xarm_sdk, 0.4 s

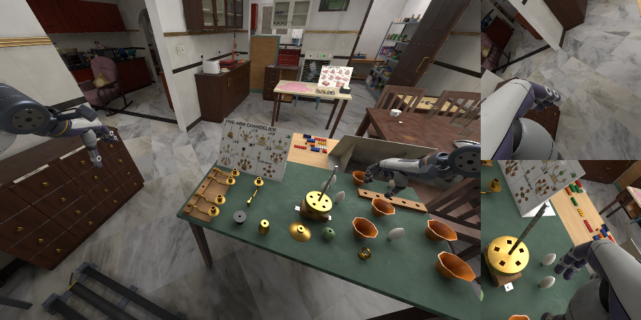R 486 -459 1069, 0 0 -100, 96 29 0, 52, tips 15 13 124, 24 80 125, 6 80 125, -10 40 66, -21 39 60. L 540 419 1179, 9 1 -100, -98 -17 -9, 96, tips 15 12 123, 21 -106 124, 4 -106 125, -13 -107 122, -28 -104 102. Base. Head 0 40. Camera 134 0 1477, 77 0 -64, 0 -100 0
right.set_servo_cartesian([486.3, -459.4, 1069.0, -179.9, -0.1, 106.8])
right.set_gripper_position(458)
right.move_thumb(14.9, 13.4, 124.5)
right.move_index(23.9, 80.2, 125.4)
right.move_middle(6.1, 80.3, 125.4)
right.move_ring(-9.6, 40.0, 66.3)
right.move_little(-21.4, 39.2, 60.1)
left.set_servo_cartesian([539.9, 419.3, 1178.8, -174.6, -0.3, -80.1])
left.set_gripper_position(850)
left.move_thumb(15.0, 12.0, 123.1)
left.move_index(21.1, -105.7, 124.2)
left.move_middle(4.0, -106.2, 125.3)
left.move_ring(-12.5, -106.9, 121.5)
left.move_little(-28.1, -104.4, 102.2)
base.move(0.0, 0.0, 0.0)
head.move(-0.1, 39.7)

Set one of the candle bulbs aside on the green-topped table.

right.set_servo_cartesian([573.3, -454.9, 996.0, -180.1, 0.2, 112.1])
right.set_gripper_position(459)
right.move_thumb(14.7, 12.9, 124.5)
right.move_index(23.8, 79.6, 125.4)
right.move_middle(6.1, 80.4, 125.4)
right.move_ring(-9.7, 40.0, 65.5)
right.move_little(-21.2, 39.2, 60.2)
left.set_servo_cartesian([540.6, 419.4, 1178.5, -174.6, -0.3, -80.1])
base.move(-0.1, 0.0, 0.0)
